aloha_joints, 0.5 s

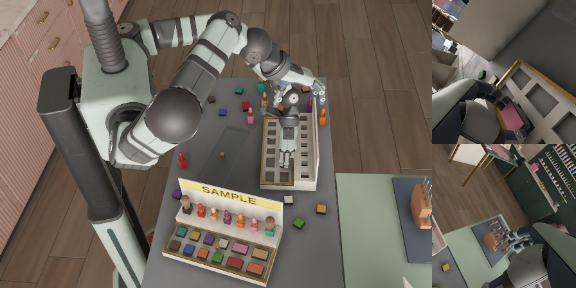R joints 155 40 63 114 73 -16 -19, 462 -189 449, 0 0 -100, 100 0 0, 81, tips 13 -10 103, 18 89 104, 3 90 105, -11 90 102. L joints 92 7 43 69 10 -37 -111, 486 -15 44, -1 0 -100, 28 96 -1, 39, tips 13 -12 104, 20 -64 105, 6 -65 105, -8 -36 47. Torso joints 817. Base. Camera 217 -915 1120, 4 69 -72, 98 -17 -10
[1.600, 0.121, 0.755, 1.200, 0.175, -0.638, -1.945, 0.49, 0.013, -0.012, 0.104, 0.020, -0.064, 0.105, 0.006, -0.065, 0.105, -0.008, -0.036, 0.047, 2.714, 0.690, 1.091, 1.986, 1.281, -0.284, -0.324, 1.00, 0.013, -0.010, 0.103, 0.018, 0.089, 0.104, 0.003, 0.090, 0.105, -0.011, 0.090, 0.102, 0.817, 0.000, 0.000, 0.000]

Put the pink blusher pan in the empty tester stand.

[1.576, 0.110, 0.747, 1.165, 0.168, -0.655, -1.947, 0.30, 0.014, -0.024, 0.103, 0.019, -0.058, 0.104, 0.005, -0.059, 0.104, -0.008, -0.035, 0.047, 2.714, 0.690, 1.091, 1.986, 1.281, -0.284, -0.324, 1.00, 0.013, -0.010, 0.103, 0.018, 0.089, 0.104, 0.003, 0.090, 0.105, -0.011, 0.090, 0.102, 0.817, 0.000, 0.000, 0.000]
